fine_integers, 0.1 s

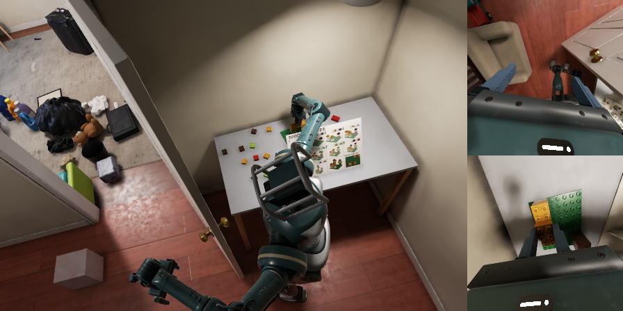R 67 -756 86, -1 0 -100, -52 85 0, 30. L 431 369 490, 0 0 -100, 0 -100 0, 110. Base. Camera -2 508 1625, 23 -52 -82, -97 -20 -14
6735,-75564,8574,8446,-30176,-17,3033,43112,36894,48956,31397,6,-3,11000,0,0,0

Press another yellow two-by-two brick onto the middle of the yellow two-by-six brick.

6729,-75574,8545,8434,-30170,-129,4561,43134,36718,49107,31417,2,2,11000,-5,-12,0
